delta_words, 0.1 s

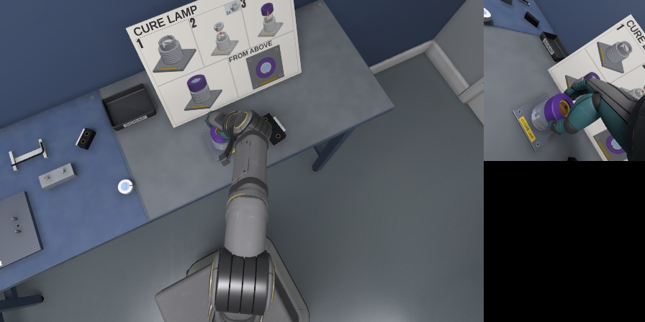R -60 828 332, 1 100 0, -68 1 73, 46, tips 13 11 104, 18 70 105, 3 70 105. Base. Camera 904, 0 96 29, 100 0 0

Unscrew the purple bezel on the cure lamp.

R left 1 away 1 ccw 33 tipleft 1 close 15t501521496i499486498m500491499 B500500500
